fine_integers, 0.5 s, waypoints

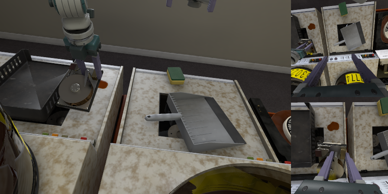R 320 -300 171, -26 4 -97, 12 99 1, 37. L 344 -56 410, 0 0 -100, 0 100 0, 80. Camera 797 -133 521, -75 1 -66, -7 99 10
31952,-29974,17132,-1726,-28726,-307,3651,34422,-5583,40998,-1,-31411,0,8000

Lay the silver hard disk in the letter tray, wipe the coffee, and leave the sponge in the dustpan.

32049,-30032,17770,-1736,-28765,-241,20,34441,-5609,41003,-3,-31416,1,8000
